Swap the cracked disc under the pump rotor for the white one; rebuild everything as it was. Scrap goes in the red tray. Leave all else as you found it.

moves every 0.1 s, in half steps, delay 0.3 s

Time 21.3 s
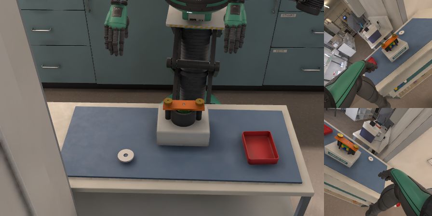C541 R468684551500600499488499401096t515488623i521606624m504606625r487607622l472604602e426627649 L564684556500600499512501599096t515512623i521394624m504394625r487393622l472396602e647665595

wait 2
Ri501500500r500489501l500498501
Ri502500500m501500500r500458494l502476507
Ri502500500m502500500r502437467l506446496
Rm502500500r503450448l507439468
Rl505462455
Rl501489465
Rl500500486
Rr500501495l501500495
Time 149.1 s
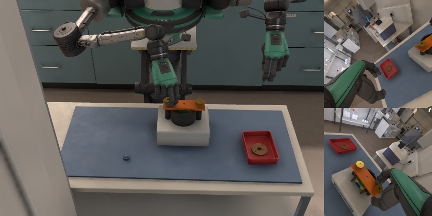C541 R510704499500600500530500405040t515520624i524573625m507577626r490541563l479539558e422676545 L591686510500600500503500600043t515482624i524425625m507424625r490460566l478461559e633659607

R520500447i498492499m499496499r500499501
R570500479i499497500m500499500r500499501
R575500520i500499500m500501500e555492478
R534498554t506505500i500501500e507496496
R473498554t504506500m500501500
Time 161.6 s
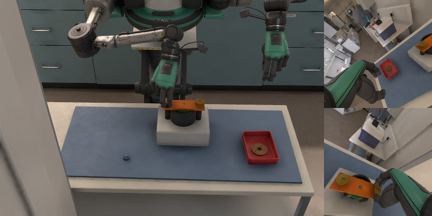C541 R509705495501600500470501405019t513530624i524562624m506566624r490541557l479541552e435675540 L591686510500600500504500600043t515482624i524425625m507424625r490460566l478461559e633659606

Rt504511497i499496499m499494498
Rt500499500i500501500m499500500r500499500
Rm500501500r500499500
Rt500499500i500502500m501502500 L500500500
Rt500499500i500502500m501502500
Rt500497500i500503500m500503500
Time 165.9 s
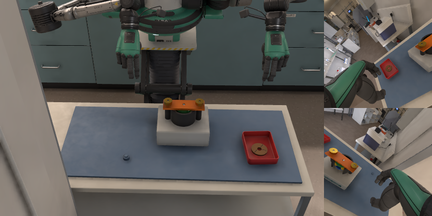C541 R480687514500600500495500400042t515518624i524575625m507576625r490540566l479539560e401660557 L591686510500600500503500600043t515482624i524425625m507424625r490460566l478461559e633659606

done
